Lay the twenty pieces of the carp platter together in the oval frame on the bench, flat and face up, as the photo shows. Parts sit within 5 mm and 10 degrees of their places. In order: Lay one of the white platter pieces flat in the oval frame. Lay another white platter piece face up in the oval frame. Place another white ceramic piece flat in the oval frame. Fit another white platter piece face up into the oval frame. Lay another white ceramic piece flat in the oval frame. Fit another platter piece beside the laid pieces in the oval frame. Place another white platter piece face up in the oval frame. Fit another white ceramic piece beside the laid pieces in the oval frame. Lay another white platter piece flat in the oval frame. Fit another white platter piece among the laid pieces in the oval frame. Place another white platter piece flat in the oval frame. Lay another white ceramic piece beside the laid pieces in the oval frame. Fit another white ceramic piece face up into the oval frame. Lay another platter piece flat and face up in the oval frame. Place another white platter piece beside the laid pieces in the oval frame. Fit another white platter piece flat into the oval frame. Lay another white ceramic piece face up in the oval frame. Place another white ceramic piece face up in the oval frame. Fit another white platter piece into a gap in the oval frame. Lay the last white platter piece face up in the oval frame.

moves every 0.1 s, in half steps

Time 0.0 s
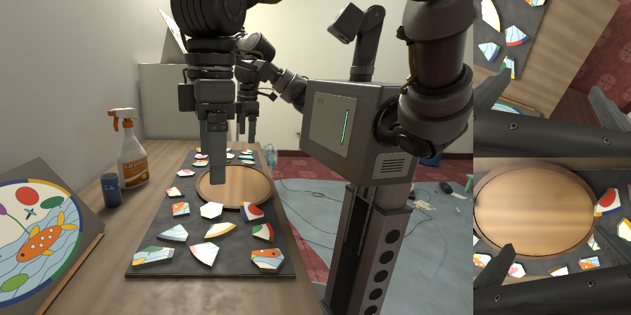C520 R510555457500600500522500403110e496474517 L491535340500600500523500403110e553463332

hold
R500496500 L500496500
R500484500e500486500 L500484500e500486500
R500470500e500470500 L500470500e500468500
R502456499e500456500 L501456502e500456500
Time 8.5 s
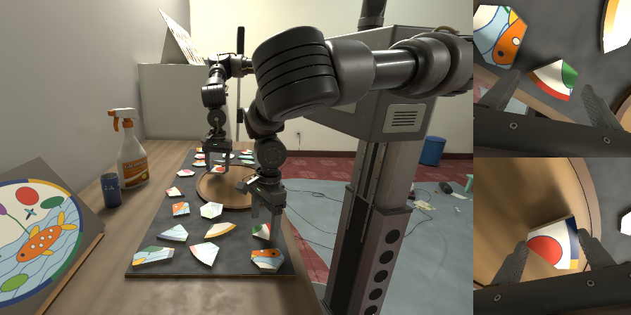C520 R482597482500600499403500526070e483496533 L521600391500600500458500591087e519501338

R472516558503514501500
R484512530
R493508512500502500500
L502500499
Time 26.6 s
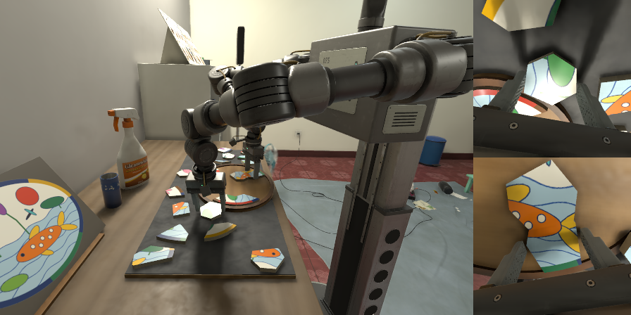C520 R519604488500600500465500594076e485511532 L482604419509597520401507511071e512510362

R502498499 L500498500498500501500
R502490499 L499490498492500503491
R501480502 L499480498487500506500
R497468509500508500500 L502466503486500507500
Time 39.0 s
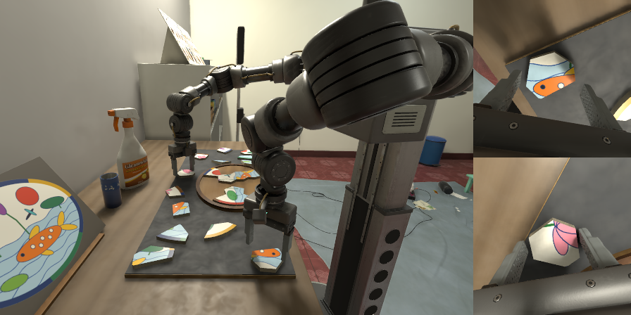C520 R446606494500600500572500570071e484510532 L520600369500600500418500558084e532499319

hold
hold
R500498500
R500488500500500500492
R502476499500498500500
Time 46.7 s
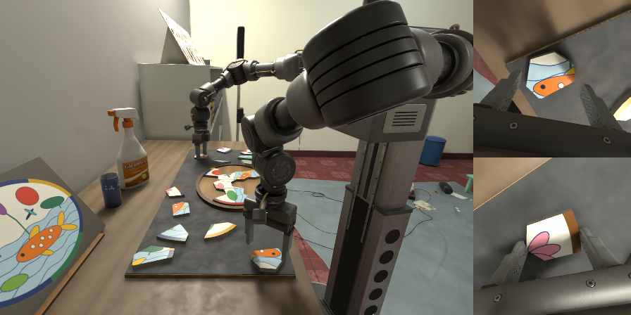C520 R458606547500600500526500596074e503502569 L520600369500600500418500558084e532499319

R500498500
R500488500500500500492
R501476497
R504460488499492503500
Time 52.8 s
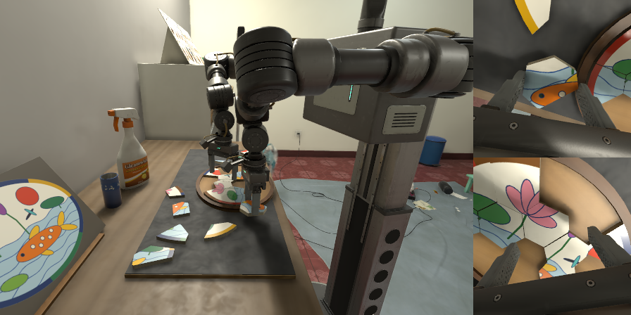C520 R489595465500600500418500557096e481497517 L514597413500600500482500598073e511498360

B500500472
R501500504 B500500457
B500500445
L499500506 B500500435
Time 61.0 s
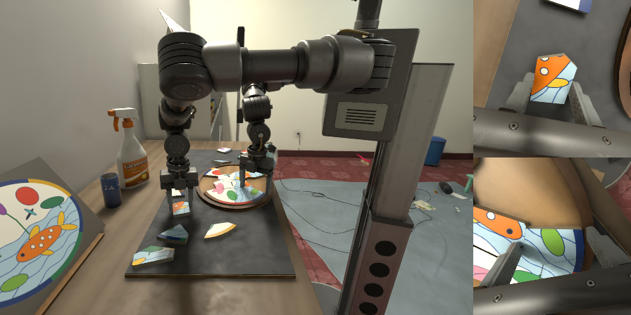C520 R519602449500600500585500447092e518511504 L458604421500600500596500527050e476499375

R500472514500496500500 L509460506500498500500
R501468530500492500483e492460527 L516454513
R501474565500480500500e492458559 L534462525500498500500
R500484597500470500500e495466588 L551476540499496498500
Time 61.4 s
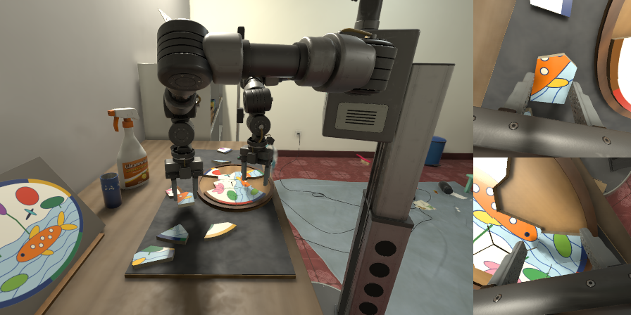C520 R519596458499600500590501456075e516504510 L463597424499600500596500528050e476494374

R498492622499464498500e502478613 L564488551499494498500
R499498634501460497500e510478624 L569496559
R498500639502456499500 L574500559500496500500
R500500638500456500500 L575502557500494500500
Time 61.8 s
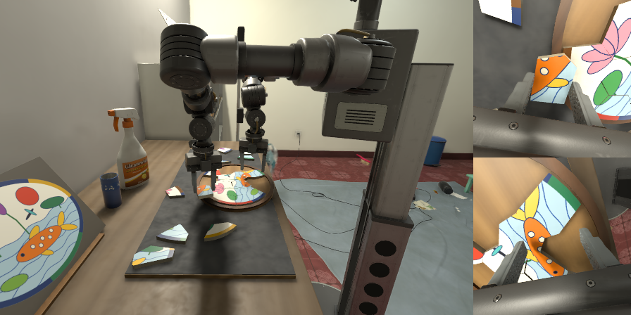C520 R519596485500600500599500483075e518500535 L477596436500600500595500532050e475495382

R499498636500458500500 L573500554500494500500
R501500637500458500500 L573498557500494500500
R500500638500456500500e556478617 L574500559500494500500e499504573
R500500638500456500500 L574500559500494500500
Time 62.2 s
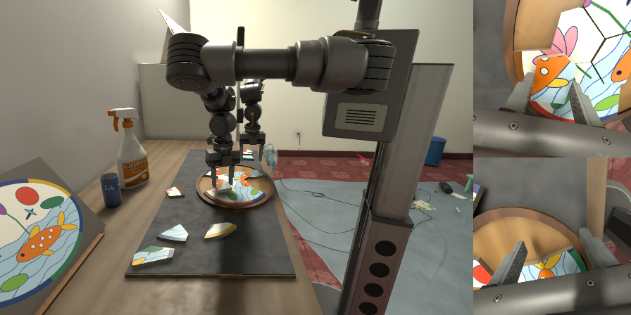C520 R519596512500600500599500513075e528496561 L492596447499600500593501536050e474496396

R499500636500456500500 L573500557500494500500
R500500638502456499500 L574500556
R499498636502458499500 L573500554502496499500
R499500636500458500500e579480577 L573500554502494499500
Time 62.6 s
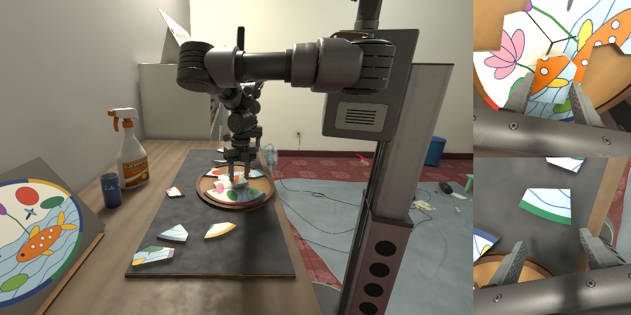C520 R519596540500600500591500542075e543493581 L507596458500600500592500539050e476499412

R499504634501458502500e579494570 L570504554500494500500
R500510624501460502500e570508556 L567508551499494498500
R500514599500468500500e555516542 L553510542
R500518570500476500500e534512525 L536516528500498500500
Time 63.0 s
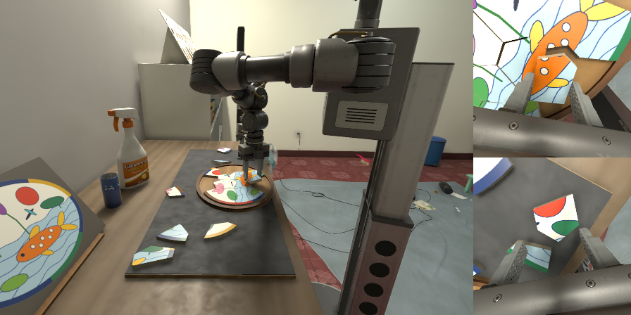C520 R519598564500600499578500563075e558493593 L519598468500600500591500542050e481502427

R499514534 L518514512
R497508509503494501500 L505508504
hold
R499502498
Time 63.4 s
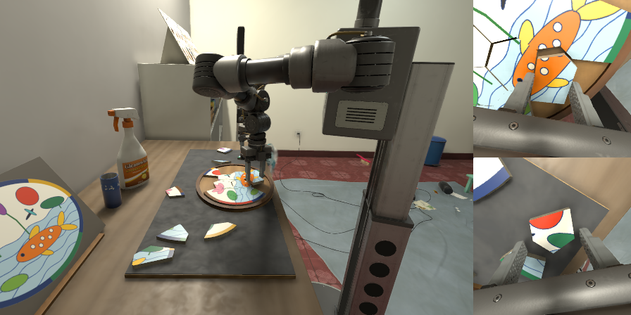C520 R519600566500600500575500567075e559495594 L521600469500600500591500543050e483504431

hold
R501500502
hold
R500504500 L499500498
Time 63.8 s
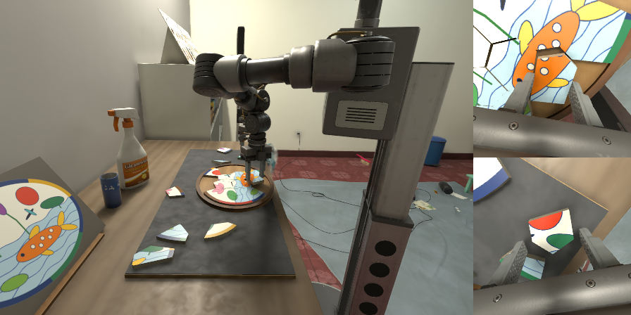C520 R519600567500600500575500567075e559495594 L521599469500600500591500542050e483504431

R500514500 L499502498
R498524501 L500508500
R498526501 L500518500
R500522500 L497518502
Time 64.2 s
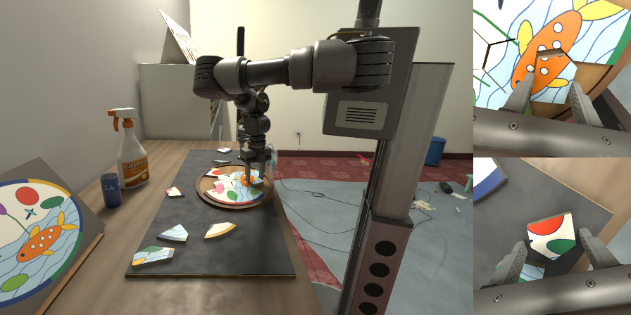C520 R518605567500600500575500566075e559498594 L521602469500600500591500543050e483505431

R500512500 L493510505
R500504500500500500484 L493504505500500500510
L497502502500500500507
hold
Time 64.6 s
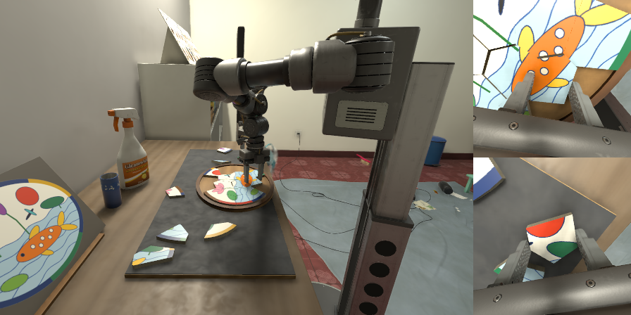C520 R518606567500600500575500566064e558499594 L519603470500600500591500543056e483506430

hold
R500500500500500500492
hold
R500494500 L499494498
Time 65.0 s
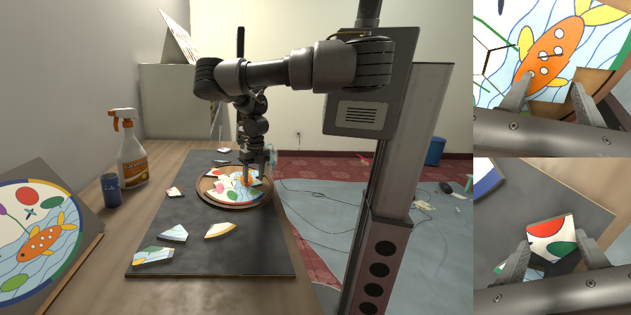C520 R518606567500600500575500567064e558499594 L520603470500600500591500542057e483506430

R502484499 L499488498
R498468494 L495478493
R495454486500496500500 L490470482
R489454469500488500500 L475468459500502500540
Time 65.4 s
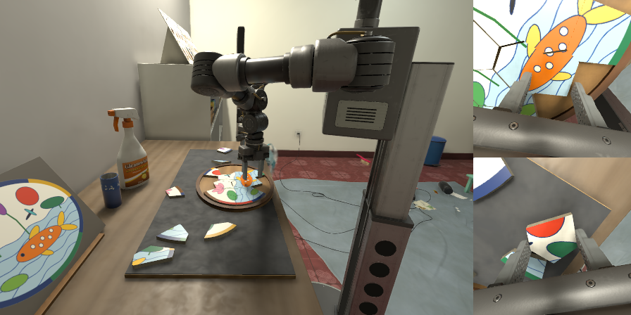C520 R518599566500600500573500568064e559495594 L518598468500600500591500542057e482503429

R482468449500480500500 L456478428500504500540
R476484429500472500500 L438490402500506500540
R471494418500468500500e442490455 L428498387500506500537
R470498414500466500500 L423500380500506500500
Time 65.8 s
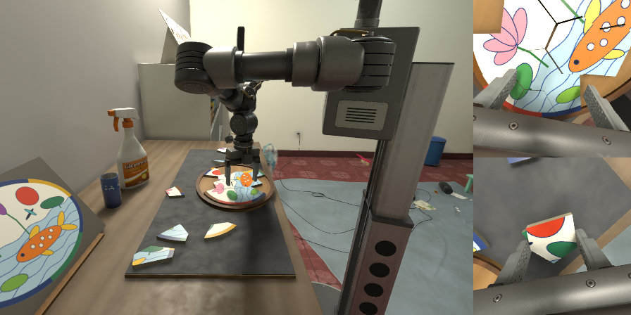C520 R513596551500600500559500581064e551493588 L505596448500600500592500539102e476499408

R470498414500464500500 L422498379500506500500e488484344
R470498414500464500500 L424498378500506500500
R471498415500466500500 L425500379500508500500
R471500415500466500500 L425500379500508500500e524482361
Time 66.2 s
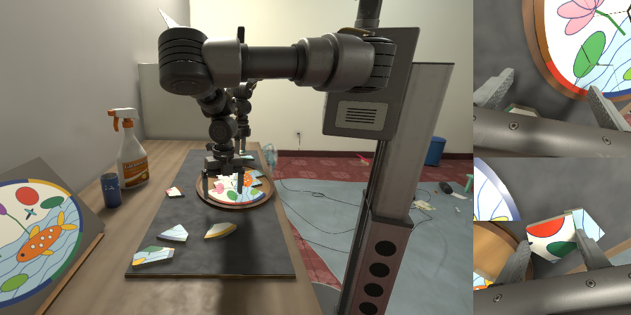C520 R507596534500600500537500593064e538492576 L490596424500600500594500534103e475497376

R470500414498464501500 L422500379500506500500e534480368
R469500412498464501500 L422500379500506500500e540484381
R470500414500466500500 L423500380498506501500
R470500414500466500500 L423498380498508501500
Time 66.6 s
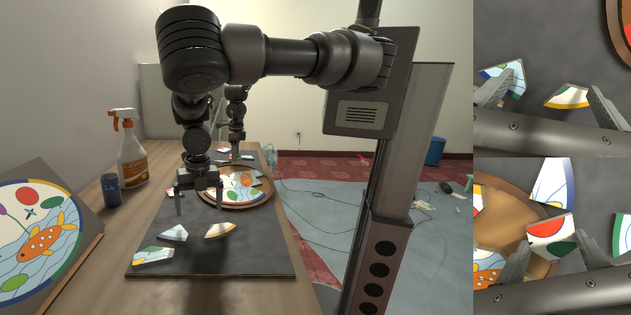C520 R501596516500600500513500599064e528493562 L474596400500600500595500530103e483494351

R471500415500466500500 L425500379500508500500
R471502415500466500500 L423502380500506500500e542508430
R472504420500466500500 L428508387498506501500e533514449
R474510430498470501500 L438512402498506501500e522512468
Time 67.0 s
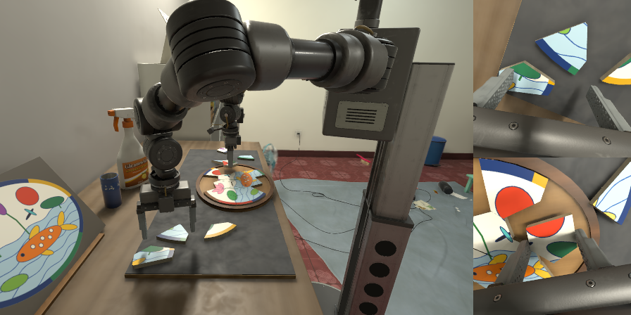C520 R495597499500600500489500599064e521494546 L459597376500600500597500526103e491495337

R482512449498478501500 L452514426
R489514469500488500500 L471514454
R497512488500494500500 L488512482498502501500
L498508497
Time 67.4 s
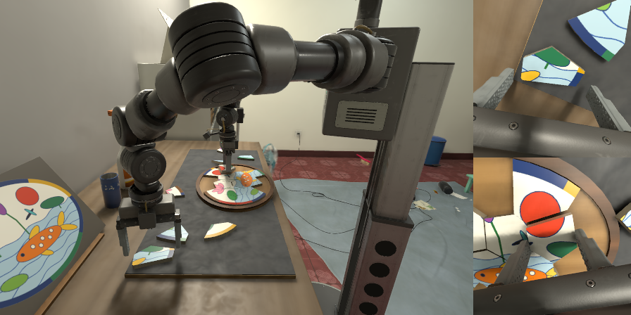C520 R493599494500600500480500598064e519496538 L453600367500600500597500524103e493496335

R501502502
hold
hold
hold
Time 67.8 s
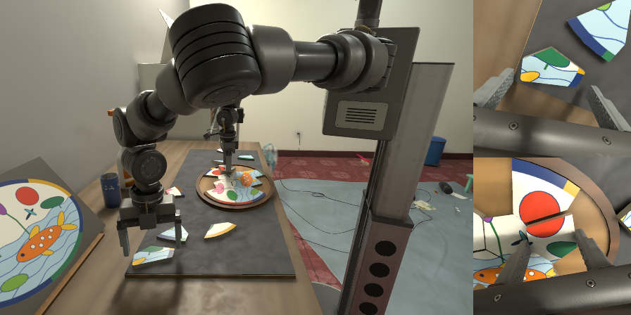C520 R493599494500600500480500598064e519496538 L454600367500600500597500524103e493497335

R500502500 L498510501
R500506500 L499520503
R500514500 L501526502
R499518498 L500524500
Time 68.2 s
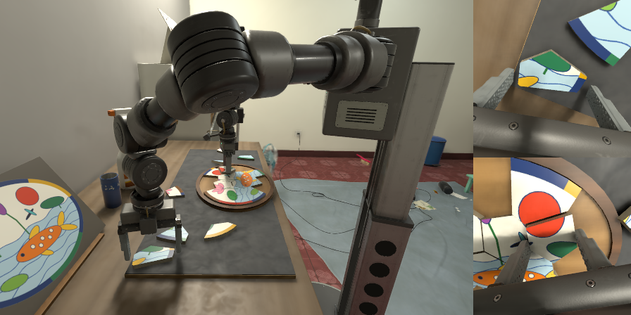C520 R493601494500600500480500598064e519497537 L453604368500600500597500524103e492498336

R501514497 L500516500
R501508494501500502510 L500510500500500500483
R502502496500500500507
R502500499500500500500
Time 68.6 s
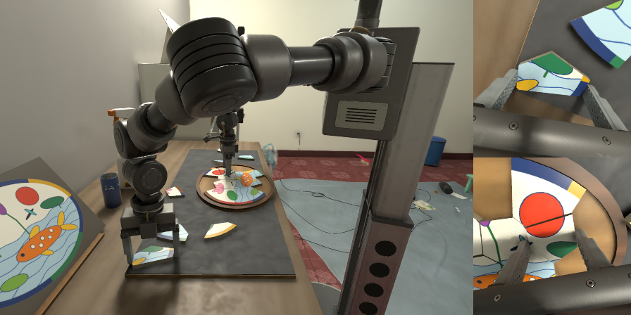C520 R493603493500600500481500598070e519499536 L453606368500600500597500524092e492500337

hold
L501498502
R502492499 L501488502500500500492
R501482502 L501474502
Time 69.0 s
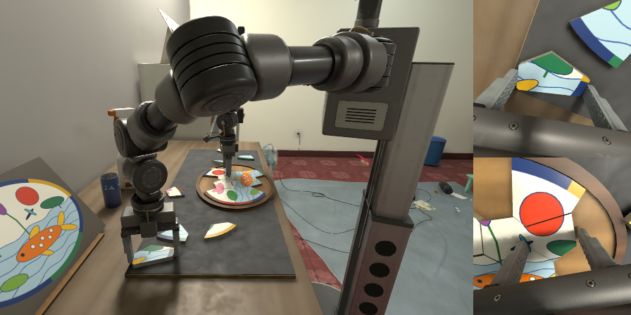C520 R493602493500600500481500598071e519499536 L453605368500600500597500524092e492499337

R501472509 L505458514501496502500
R500468522500500500524e505468518 L513452530500492500500
R496472544 L524460561500482500500
R495482567500498500500 L533474591500474500500
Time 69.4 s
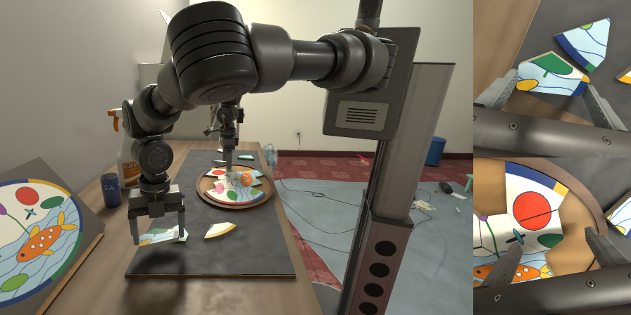C520 R492597497500600500480500598089e519493540 L456597374499600500595501530092e492496336

R493494585500496500500 L542490614499468498500e466500552
R493500592 L546496628501464497500e455502569
R492500595500496500500 L550500633502462499500e454504582
R492498595 L550498633500460500500e457514590
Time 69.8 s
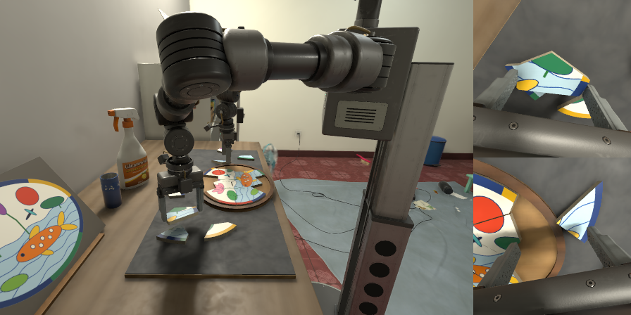C520 R490596517500600500478500597095e524491553 L466596402500600500584500555092e484496349

R494498594500496500500 L550498630500460500500e458516601
R495502595 L550500630500460500500e462516611
R492500595500496500500 L550500633502462499500e468512616
R490498596e529500550 L550498633502462499500
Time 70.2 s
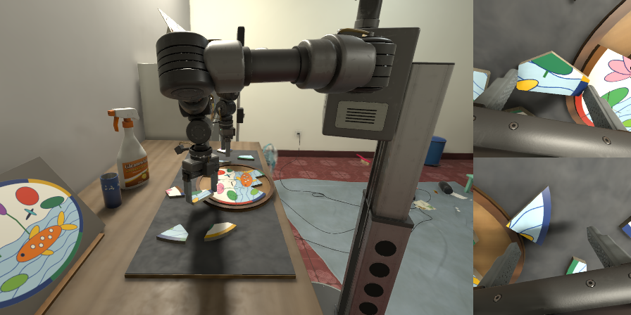C520 R489596536500600500475500597095e530490563 L476596428500600500566500575092e476499371

R492500595500496500500e530512547 L550500630500460500500
R494500594 L550500630501460502500
R494500594500496500500 L551500632501460502500e501502640
R492500595e525514534 L548498632500462500500e511494640
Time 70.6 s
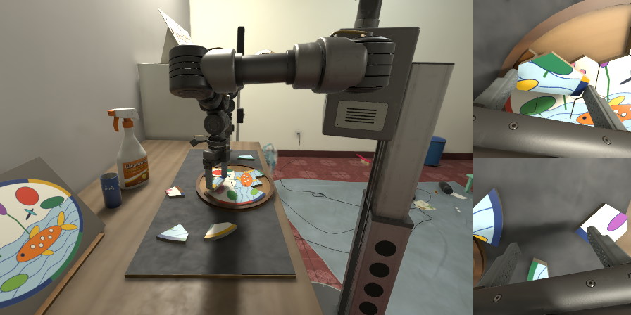C520 R488596555500600500473500596095e535491572 L486596455500600500543500590092e474501398

R491504591500496500500e522520529 L547498630500462500500e521498638
R495512585e516524520 L548500632502460499500e529508628
R495514567e512526514 L551500632503460501500e540496630
R495516547501498502500e506526508 L549498629501462502500e548496632
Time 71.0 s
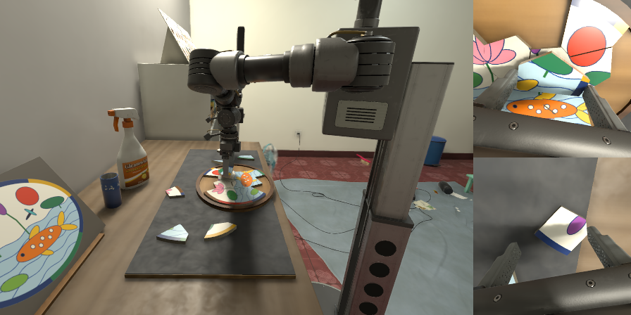C520 R486598571500600499472501596095e539496577 L496596481500600500516500599092e480501425

R497514524 L547502625500464500500e559506622
R501510509 L546506617500464500500
R500504500 L536512592501472502500
L526514562501480502504
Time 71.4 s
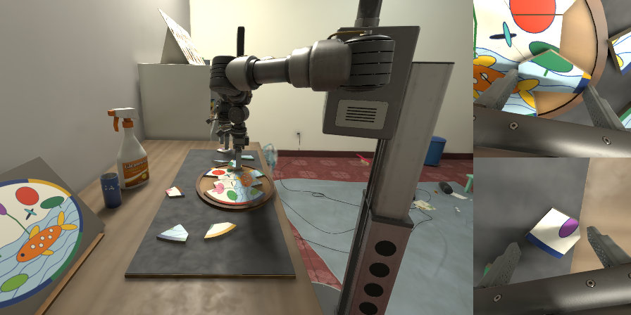C520 R486600573500600500471500596095e539498577 L504597502500600499496501600091e493504447

L510512532
L503508512502496499500
hold
hold
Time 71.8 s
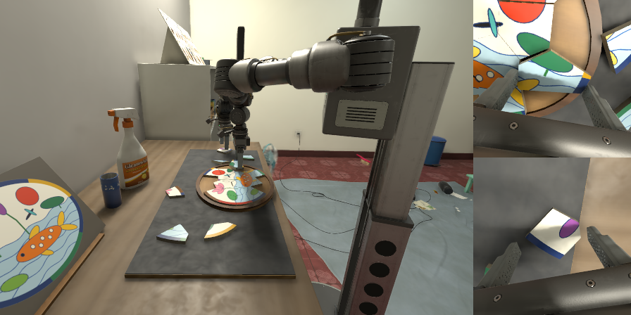C520 R486600573500600500471500596095e539498577 L506599506500600500491500600091e496506451

L500500500
hold
hold
hold
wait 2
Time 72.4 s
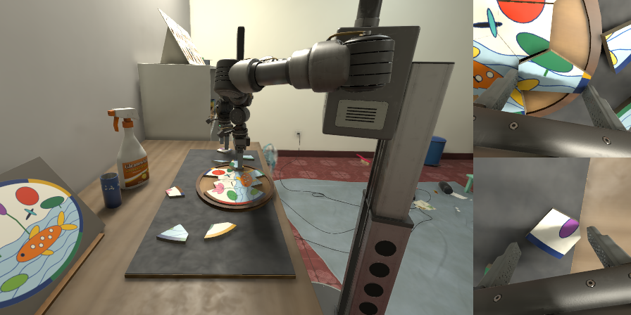C520 R486600573500600500471500596095e539498577 L506599506500600500491500600091e496506451

R500504500 L503502498498506501500
R500510500 L505506497498510501500
R502514499 L503508498500508500500
R502514499 L502508499
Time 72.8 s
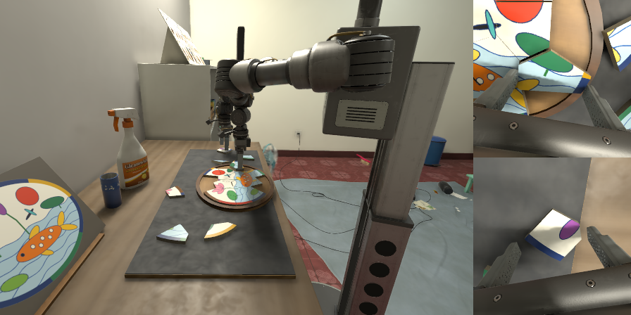C520 R486602573500600500471500596095e539499577 L506600506500600500496500600091e496506452

R499518498 L499508496
R499520498 L501508494
R502516499 L501508494
R500510500500500500483 L501508497500502500510
